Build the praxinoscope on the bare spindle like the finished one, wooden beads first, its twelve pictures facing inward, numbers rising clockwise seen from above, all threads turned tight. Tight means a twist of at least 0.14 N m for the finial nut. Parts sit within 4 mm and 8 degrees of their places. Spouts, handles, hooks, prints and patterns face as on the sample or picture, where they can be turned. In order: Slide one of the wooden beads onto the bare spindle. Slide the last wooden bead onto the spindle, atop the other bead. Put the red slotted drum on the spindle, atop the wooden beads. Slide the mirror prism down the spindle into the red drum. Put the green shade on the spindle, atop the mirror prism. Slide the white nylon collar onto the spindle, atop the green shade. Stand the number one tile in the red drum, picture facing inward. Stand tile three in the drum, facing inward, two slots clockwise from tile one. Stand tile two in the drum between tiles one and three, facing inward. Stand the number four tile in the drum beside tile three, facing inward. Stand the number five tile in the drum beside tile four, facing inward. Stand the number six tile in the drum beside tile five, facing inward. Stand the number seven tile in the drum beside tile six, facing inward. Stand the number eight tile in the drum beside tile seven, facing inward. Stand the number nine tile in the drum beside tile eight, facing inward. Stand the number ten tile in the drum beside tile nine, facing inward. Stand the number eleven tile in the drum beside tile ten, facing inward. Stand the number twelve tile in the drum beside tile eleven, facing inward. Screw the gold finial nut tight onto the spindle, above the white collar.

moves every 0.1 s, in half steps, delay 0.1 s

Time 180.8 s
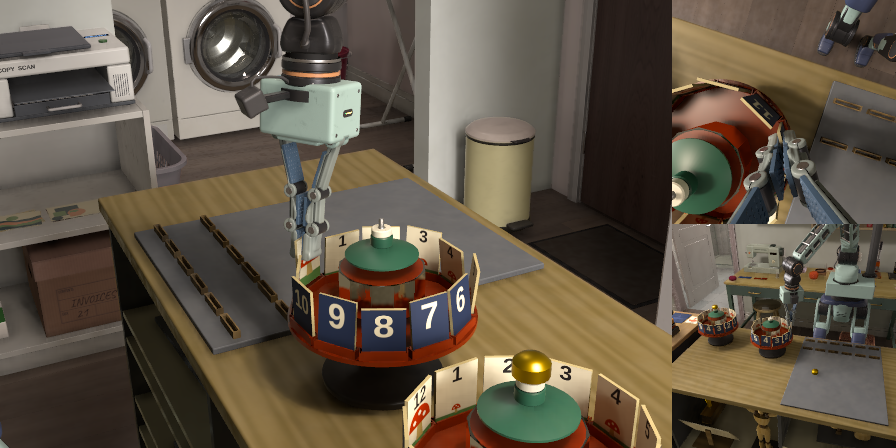C524 R489608483494599488415501553002e425487511

R500512500
R500512500
R500510500
hold
hold
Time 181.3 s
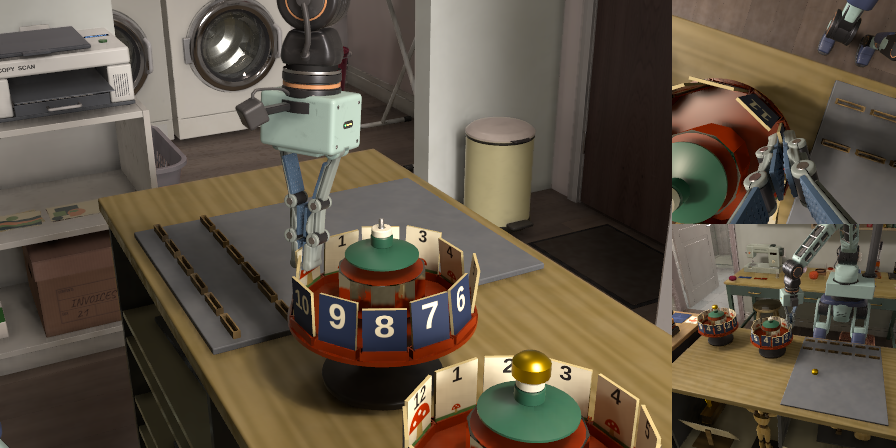C524 R489611483494599488415501553002e426488511

hold
hold
hold
hold
R500500500500498500510
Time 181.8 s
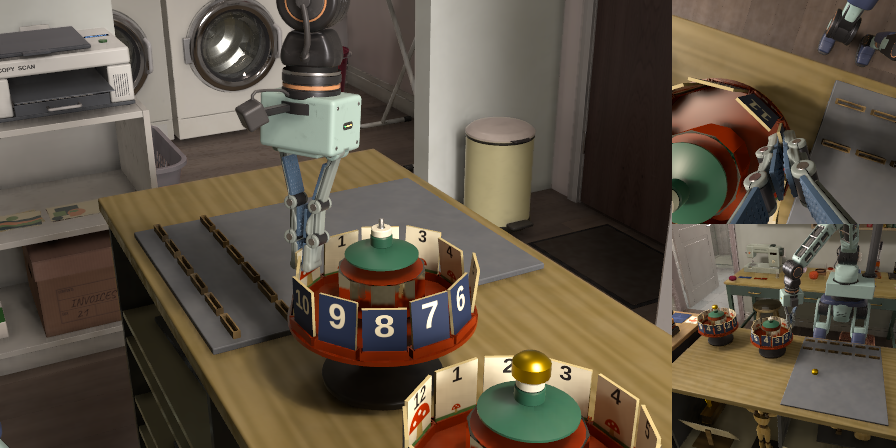C524 R489611483494599488415501553002e426488511

hold
hold
hold
hold
hold
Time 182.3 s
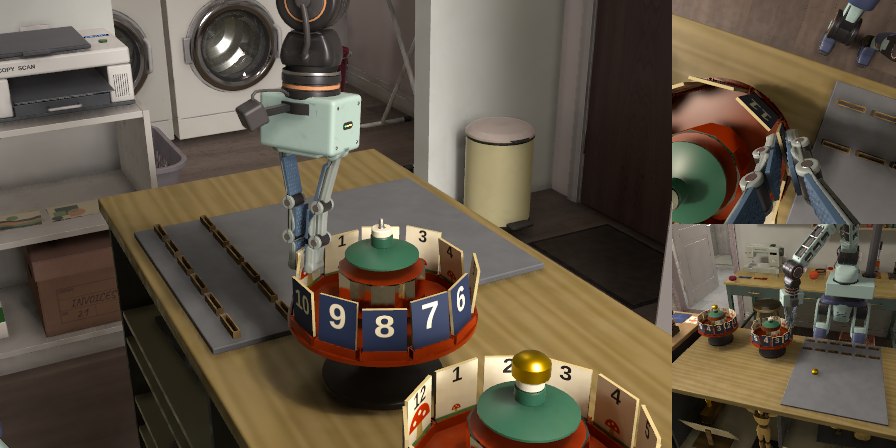C524 R489611483494599488415501552014e426488511

hold
R500490500
R500474500
R501456501501496499500
R504442504503486500500
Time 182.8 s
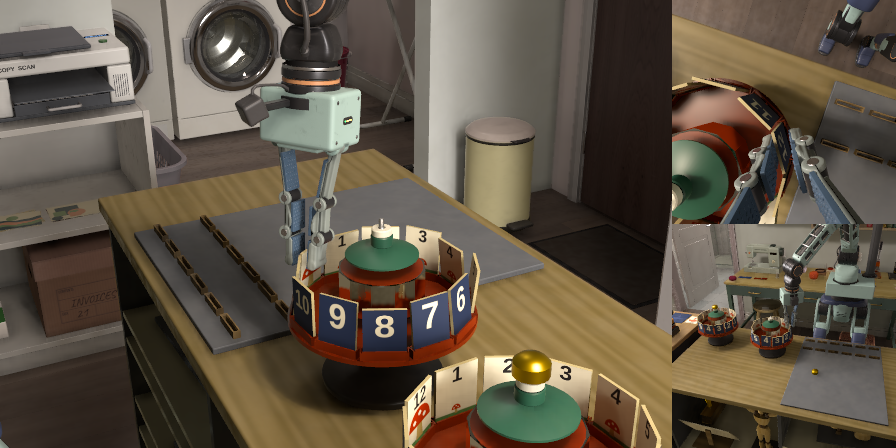C524 R489608483494599488415501552016e425487511

R507450510501476501500
R508470520500468500500
R511486526501462499500
R511492529503462500500
R512496527503462500500
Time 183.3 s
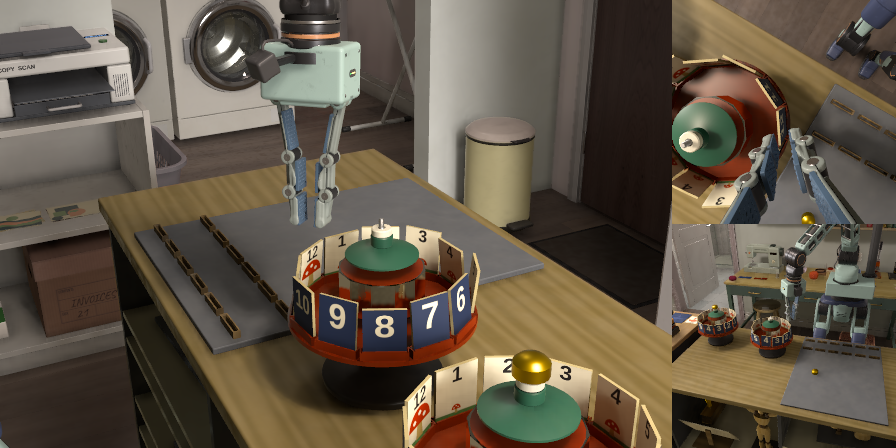C524 R491598487498599489405501531016e420482510

R513498529503464500500
R513500529500464500500
R513502529500462500500
R512504530503462500500
R512504527503464500525
